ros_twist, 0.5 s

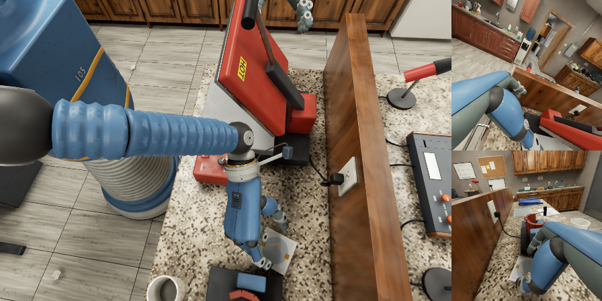R 851 -436 62, 55 -21 -81, -32 -95 3, 53, tips 27 21 198, 26 129 200, 11 70 119, -18 64 106. L 809 230 255, 13 -83 -54, -96 -24 13, 154, tips 26 17 196, 37 -167 199, 7 -168 200, -22 -169 194. Camera 776 -536 781, -13 45 -88, 99 15 -7

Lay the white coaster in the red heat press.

right_twist: {linear: {x: -0.002, y: -0.003, z: 0.000}, angular: {x: 0.00, y: -0.01, z: -0.01}}
right_gripper: {position: 0.053}
right_thumb: {thumb_x: 0.000, thumb_y: 0.000, thumb_z: 0.000}
right_index: {index_x: 0.000, index_y: 0.000, index_z: 0.000}
right_middle: {middle_x: 0.000, middle_y: 0.000, middle_z: 0.000}
right_ring: {ring_x: 0.000, ring_y: 0.000, ring_z: 0.000}
left_twist: {linear: {x: -0.001, y: 0.000, z: 0.001}, angular: {x: 0.00, y: 0.00, z: 0.00}}
left_gripper: {position: 0.154}
left_thumb: {thumb_x: 0.000, thumb_y: 0.000, thumb_z: 0.000}
left_index: {index_x: 0.000, index_y: 0.000, index_z: 0.000}
left_middle: {middle_x: 0.000, middle_y: 0.000, middle_z: 0.000}
left_ring: {ring_x: 0.000, ring_y: 0.000, ring_z: 0.000}
